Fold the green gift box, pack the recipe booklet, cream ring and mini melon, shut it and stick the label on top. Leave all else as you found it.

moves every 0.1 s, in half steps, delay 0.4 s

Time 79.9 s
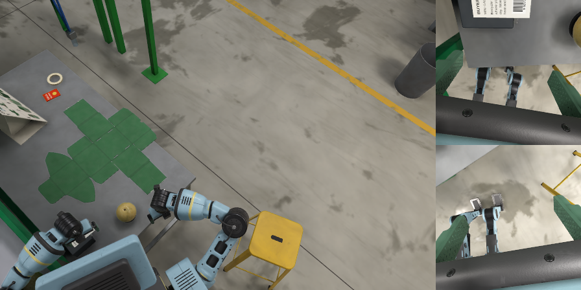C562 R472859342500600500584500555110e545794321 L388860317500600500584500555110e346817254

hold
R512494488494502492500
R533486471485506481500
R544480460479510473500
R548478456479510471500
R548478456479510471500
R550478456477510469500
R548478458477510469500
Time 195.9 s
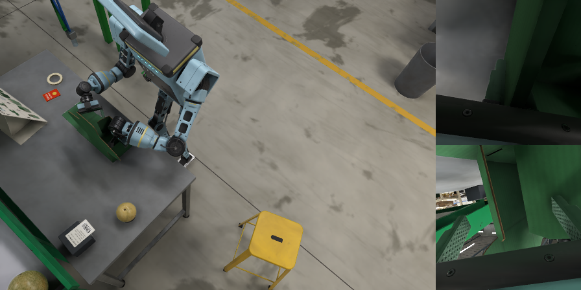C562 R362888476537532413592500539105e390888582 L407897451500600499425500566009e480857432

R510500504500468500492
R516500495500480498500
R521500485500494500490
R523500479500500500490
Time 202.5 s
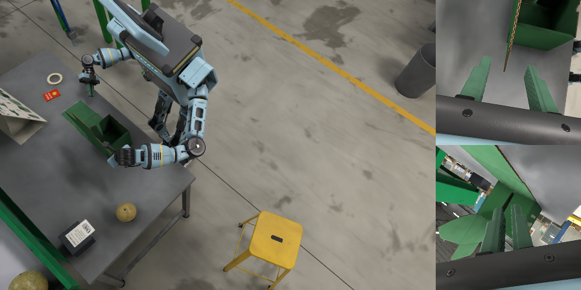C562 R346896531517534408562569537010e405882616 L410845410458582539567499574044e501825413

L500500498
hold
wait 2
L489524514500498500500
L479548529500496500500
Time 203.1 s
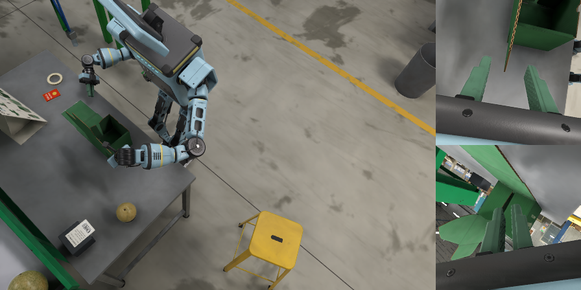C562 R346896531517534408562569537010e405882616 L410845410458582539567499574044e501825413

L475562535500496500500
L477554531500496500500
L485534519
L496512506
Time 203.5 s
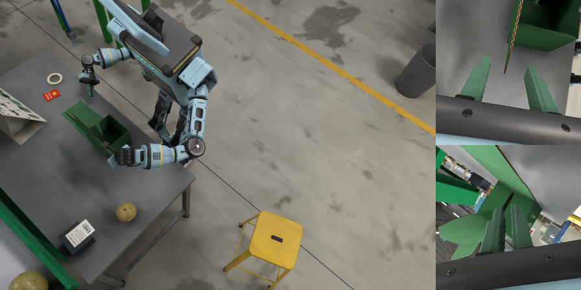C562 R346896531517534408562569537010e405882616 L408849412458582539566499575044e501826413

L500500500
L500500500500500500460
L500500500500500500460
L500500500500500500460
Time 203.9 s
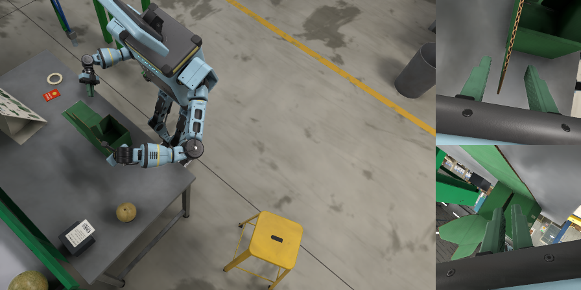C562 R346896531517534408562569537010e405882616 L404858417457582538565498576044e500831415

L500500500500500500471
hold
hold
hold
hold
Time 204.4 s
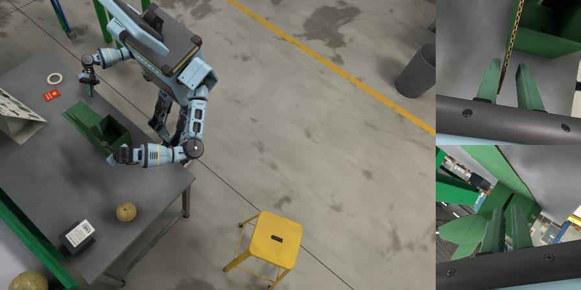C562 R346896531517534408562569537010e405882616 L404858417457582538565498576014e500832415

L521512481512500510500e532508501
L541524462521500521500
L552532454525498527500
R502498498 L543530462521500525500
L525520477511500514500
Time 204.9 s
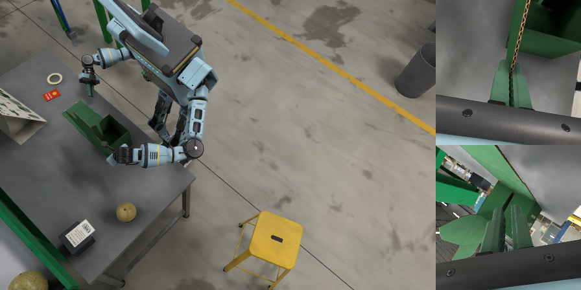C562 R346896531517534408562569537010e405882616 L404858417457582538565499576002e500832415

hold
hold
hold
R482502459500498500500
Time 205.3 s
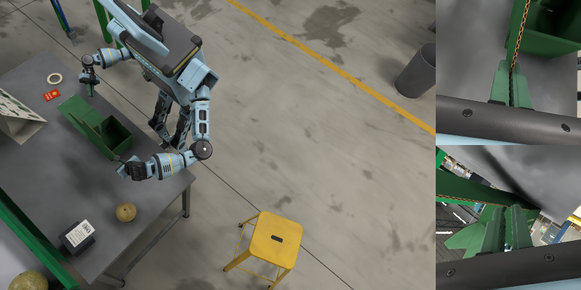C562 R346896531517534408562569537010e405882616 L413864409444566550565497576002e511837417

R463504423500496500500
R463500423500494502500
R474496445502496504503 L498500500
R489484466500496506500 L494492508498500498500
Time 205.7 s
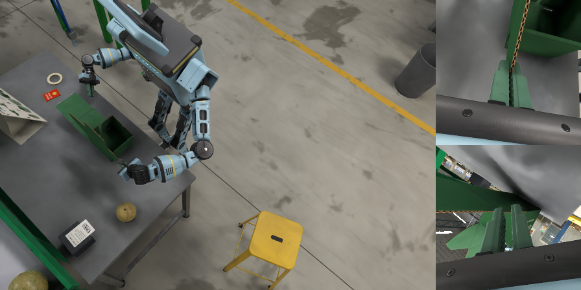C562 R346896531517534408562569537010e405882616 L414865408443565551565497576002e512838418

R501470478498494510507 L485486515494500492500
R509450478497488518500 L479482519490500490500
R513434470495482526514 L475480521490500488500
R519438467493476530500e467496483 L475482523490502488500
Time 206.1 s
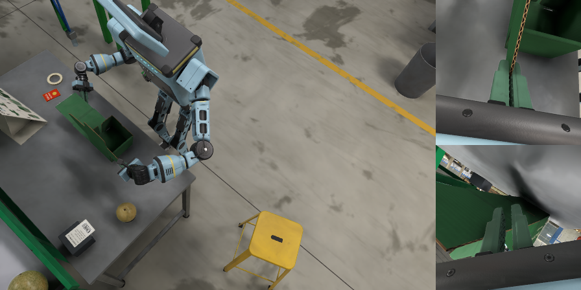C562 R339897516520535408560570539012e394884606 L414865408443565551565497576002e512838418

R523454467493474528514e469496477 L475484523489502486500
R525464465491472524500 L473484523489500486500
R525468463489472522512 L475486521490500488500
R530470459491470524500 L483494513494500494500
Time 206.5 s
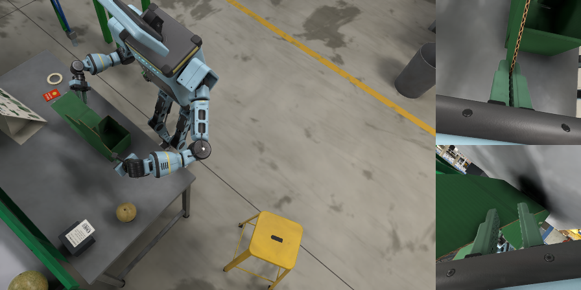C562 R340888512523535409550576542026e389884605 L411862411448571547564497576002e508835416

R534466455493470524509
R542462452497472524500
R544462446501472524507
R552466440503472524500
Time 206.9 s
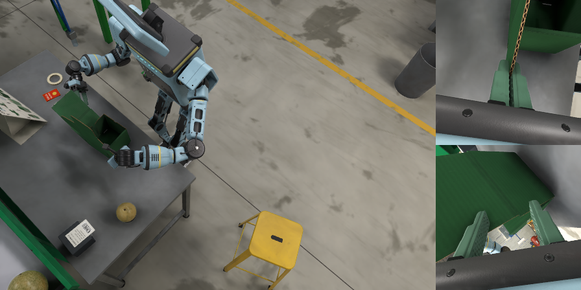C562 R346878503535535413522587544058e382883599 L405858416457581540564497577002e501831415

R559470434503474524504
R565476430505474524500e473488423
R567484428507474524500
R560500438515478523500
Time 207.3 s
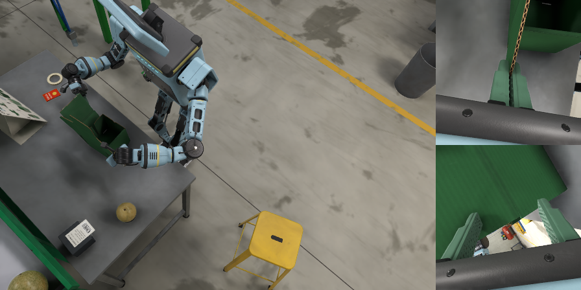C562 R353871494545539420500590544073e373880591 L404858417457582538564497577002e500831415

R550514452521482525504
R541520462523484525500
R533524469523486525500
R523528479523488525500 L500500502
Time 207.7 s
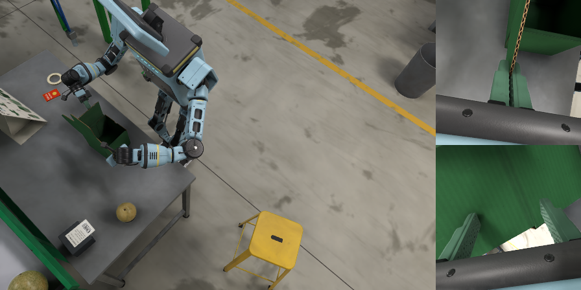C562 R368865478552552433471585544078e366877575 L404858417457582538564497577002e500831415

R515532487525490527500
R510532490525490527500
R508534492525490525503e473464465
R506532494523492525500e461452473
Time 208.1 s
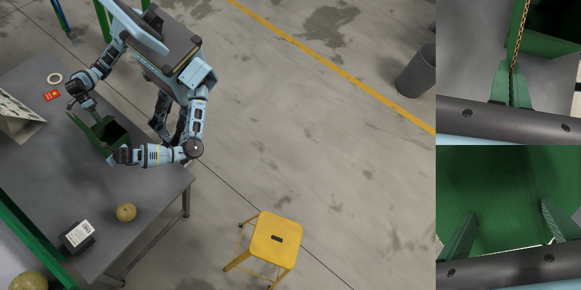C562 R376868470549569447453572551082e361871561 L404858417457582538564498577002e500831415

R504528496523496527496e463444471
R500518498523498527500e467440465
R500516500525498527491e473440461
R498516502525500527500e482440457 L500502502502502500500
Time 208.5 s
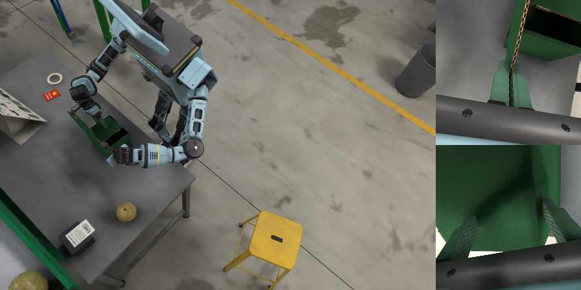C562 R379875467535588468434547559084e357864552 L404858416457582538563498577002e500831415

R500512500521498525500e490442458 L498500504
R498508500513498517500e495464474
Re498488490
R500500500
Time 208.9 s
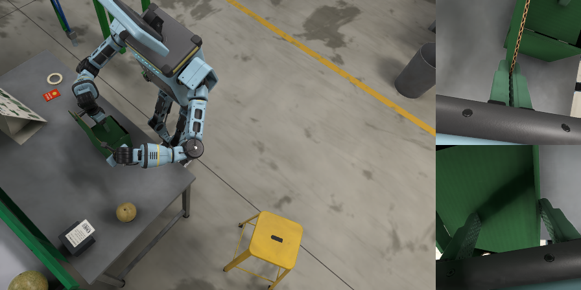C562 R379880467516598487426521564073e350852544 L404858416457582538563498577002e500831415

hold
R502502500500502500497
R504512504502506502497e498494498
R508522508504510506494e496488496
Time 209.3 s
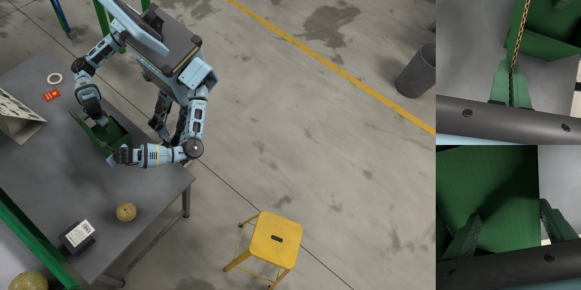C562 R379881467503600498424504565072e348844538 L404858417457582538564498577002e500831415

R507530514506510506500e498496500
R507536516506506506491
R499536520508502506500
R497534518510500508490e500500498
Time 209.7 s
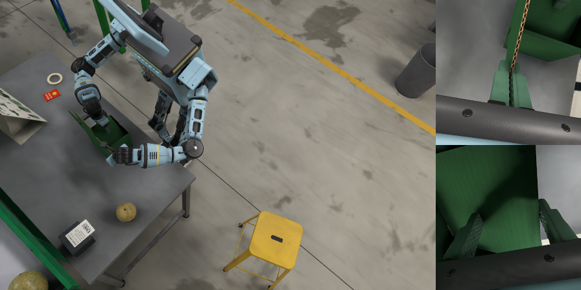C562 R379882468502600498425503567070e348843538 L404858417458582538564497577002e500831415

R491528516512500510488e498486492
R491526514514500511490e500486488
R492520512510500508490e502494492
R494514508506498504490
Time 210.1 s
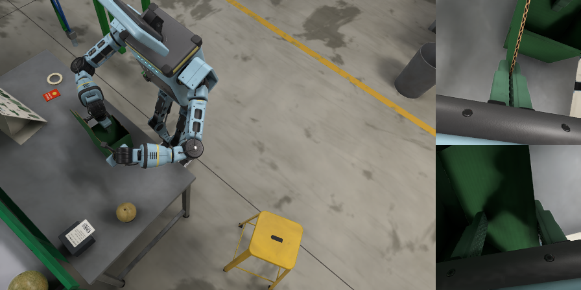C562 R380888471497600503429496570056e348843538 L404858417458582539564497577002e500831415

R494508508504498502490
R492508510504498502490
R492508512506498504490e496494498
R492508512508500506490e494486496
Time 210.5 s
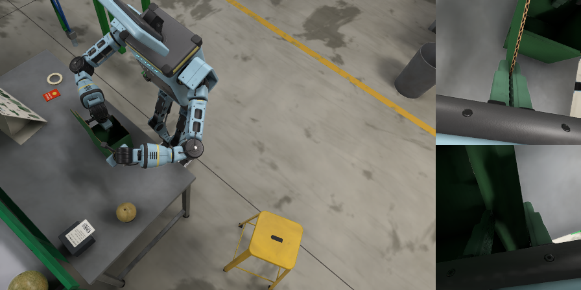C562 R378892474490599510430486570037e347841537 L404858417457582538564497577002e500831415

R492508510506500504490e494486498
R492506508502498502490e494488502
R496508506500498500490e494494506
R498508504498500498490
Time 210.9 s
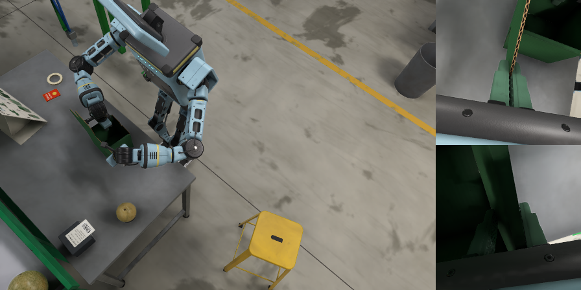C562 R377892475492599508430488570029e346840539 L404858417458582539564497577002e500831415

R500506504500500500490
R500506504504500502492
R498506502506498504493
R500506502506498504494
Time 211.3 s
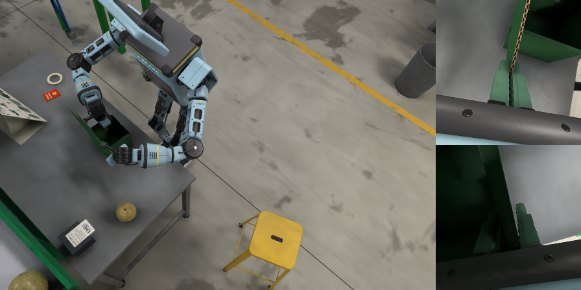C562 R376892475494600505429492570021e344838541 L404858417458582539564497576002e500831415

R500508502508500506497
R500518502
R500530502508498506500
R500542502508498504507
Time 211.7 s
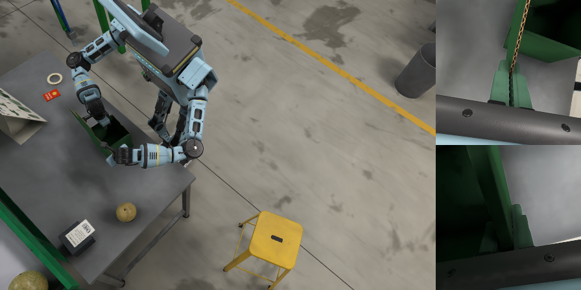C562 R376892475498600502429497571011e343839543 L404858417458582539564497577002e500831415

R500550504
R500534504506498504507 L498500500
R500524504
hold
